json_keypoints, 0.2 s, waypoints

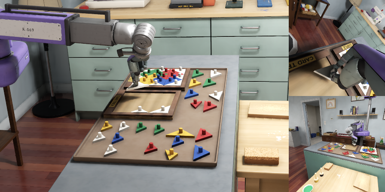R 591 -87 81, 1 0 -100, -27 96 0, 0, tips 16 39 121, 16 62 122, 7 32 74, -8 29 67, -17 31 59. Base. Camera 631 -1771 688, -1 93 -37, 100 -2 -6
{"arm": {"points": [589.9, -86.7, 200.6, 593.9, -96.2, 80.6, 588.4, -77.0, 80.5], "thumb": [15.5, 39.4, 121.0], "index": [16.2, 62.4, 122.2], "middle": [6.5, 32.3, 73.9], "ring": [-7.9, 28.5, 66.7], "little": [-17.0, 31.3, 58.6]}, "base": [0.0, 0.0, 0.000]}

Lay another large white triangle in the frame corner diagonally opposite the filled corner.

{"arm": {"points": [570.7, -66.6, 195.9, 575.3, -75.5, 75.9, 566.4, -57.6, 75.9], "thumb": [16.2, 45.1, 118.8], "index": [16.8, 57.5, 121.2], "middle": [6.5, 32.4, 74.2], "ring": [-8.1, 28.3, 65.9], "little": [-16.5, 31.4, 59.1]}, "base": [0.1, 0.1, 0.000]}
